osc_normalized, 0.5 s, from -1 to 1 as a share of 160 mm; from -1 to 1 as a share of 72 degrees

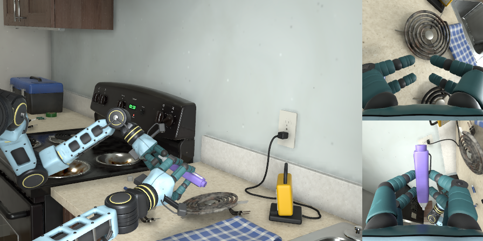R 538 237 178, 44 88 17, -23 29 -93, 16, tips 19 -16 130, 19 16 131, -19 17 131, -19 -16 131. L 460 472 99, 73 -10 -67, 27 -86 42, 21, tips 19 19 109, 19 -19 108, -19 -19 109, -19 19 108. Camera 688 -821 514, -15 97 -19, 99 16 4

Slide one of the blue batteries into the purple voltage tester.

[0.000, 0.000, 0.000, 0.000, 0.000, 0.000, 0.97, 0.000, -0.006, 0.008, 0.000, 0.000, 0.000, 0.000, 0.000, 0.000, 0.000, 0.000, 0.000, -0.172, 0.231, -0.109, 0.221, 0.007, 0.041, 0.62, 0.000, 0.000, 0.000, 0.000, 0.000, 0.000, 0.000, 0.000, 0.000, 0.000, 0.000, 0.000]
